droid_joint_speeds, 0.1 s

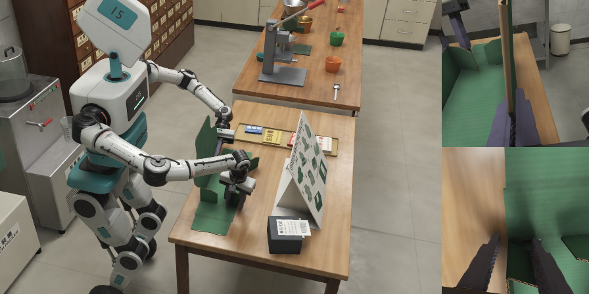R joints 78 21 -86 60 92 -81 -40, 565 -117 823, -8 18 -98, -97 21 12, 45. L joints 40 54 -61 96 129 -52 -85, 426 81 857, 0 -92 -40, -100 0 0, 3. Torso joints 342. Base. Camera 795 -1432 2033, -18 80 -58, 97 23 2

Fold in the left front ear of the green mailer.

[0.09, -0.46, -0.20, -0.38, -0.12, -0.10, 1.50, 0.65, -0.01, -0.01, -0.01, -0.01, -0.01, 0.01, -0.01, 1.00, 0.010, 0.000, 0.000, 0.00]
